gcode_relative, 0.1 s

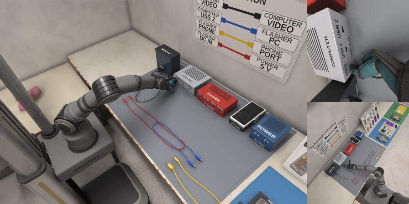R 637 13 37, 83 53 -14, -1 -24 -97, 0, tips 17 31 104, 13 48 105, 5 38 53. Base. Camera 73 -718 796, 35 62 -70, 81 -57 -11

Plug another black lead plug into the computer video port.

G91 G1 X1.3 Y-0.1 Z-0.5
